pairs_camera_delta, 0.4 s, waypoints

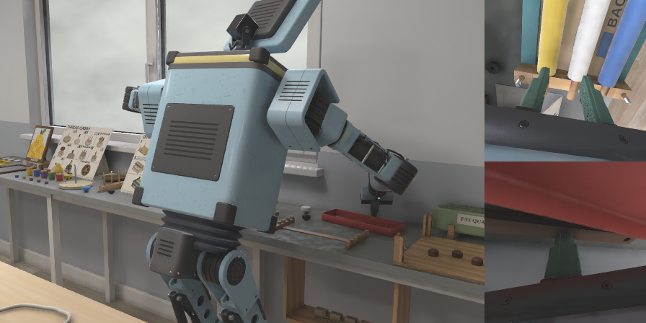R 498 199 1845, 6 77 63, -99 -2 11, 0. L -111 28 1971, 0 99 16, -61 12 -78, 40. Base. Camera 1274, 1 -99 -16

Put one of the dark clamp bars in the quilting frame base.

R: position x=+23 y=+7 z=-24 rotation rx=-0.7 ry=+0.0 rz=+0.3 grip=+1 | L: position x=+1 y=+0 z=+0 rotation rx=+0.3 ry=+0.1 rz=+0.1 | base forward=+0 left=+0 turn_left=+0.0
